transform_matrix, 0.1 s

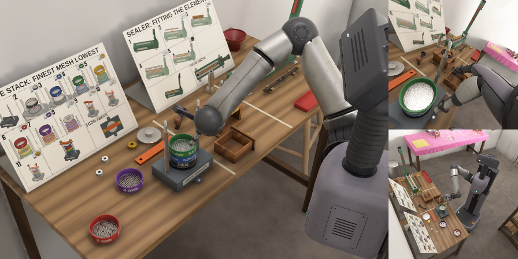R 467 -183 159, 40 -10 -91, -24 -97 0, 81, tips 12 -11 103, 20 90 104, 5 90 105, -9 34 55. Base. Camera 89 766 1054, 30 -70 -65, -92 -40 1
matrix: 0.884 -0.238 0.403 0.467 -0.215 -0.971 -0.103 -0.183 0.416 0.004 -0.909 0.159; gripper: 0.081; thumb: 0.012 -0.011 0.103; index: 0.020 0.090 0.104; middle: 0.005 0.090 0.105; ring: -0.009 0.034 0.055
base: 0.000 0.000 0.000

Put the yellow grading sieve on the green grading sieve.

matrix: 0.965 -0.060 0.257 0.464 -0.056 -0.998 -0.020 -0.250 0.258 0.005 -0.966 0.191; thumb: 0.012 -0.010 0.104
base: 0.000 0.000 0.001
